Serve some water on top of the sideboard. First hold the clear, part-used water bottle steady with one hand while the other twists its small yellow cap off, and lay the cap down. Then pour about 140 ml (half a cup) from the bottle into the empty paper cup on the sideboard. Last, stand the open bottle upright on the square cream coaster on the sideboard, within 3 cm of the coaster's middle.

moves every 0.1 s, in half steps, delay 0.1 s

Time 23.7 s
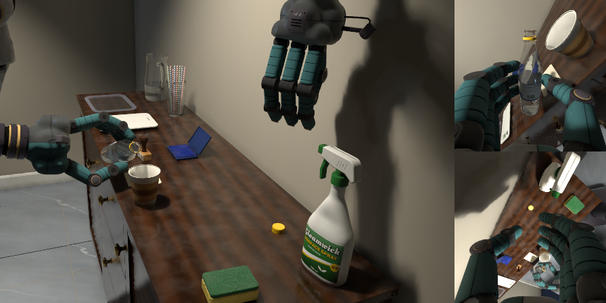C522 R538562457500600500447500415040t500465732i537532734m500533735r463533735e511459348 L430613506584524548502588452051t500541731i537463734m500462734r463462734e402508405

L496492496520498513500
L496494496514498510500
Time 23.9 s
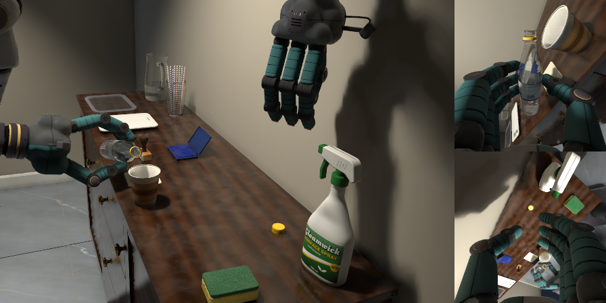C522 R538562457500600500447500415040t500465732i537532734m500533735r463533735e511458348 L430612506583525550495592462051t500541731i537463734m500462734r463462734e406508402

L498486500512500508500
L498484500510500506500
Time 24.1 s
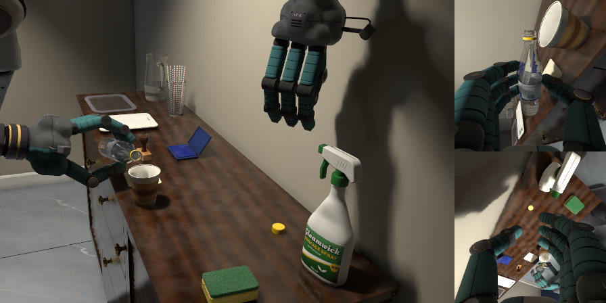C522 R538562457500600500447500415040t500465732i537532734m500533735r463533735e511459348 L430612505581526552491594467051t500541731i537463734m500462734r463462734e408508400

L496486498510500506500
L496486498510500506500
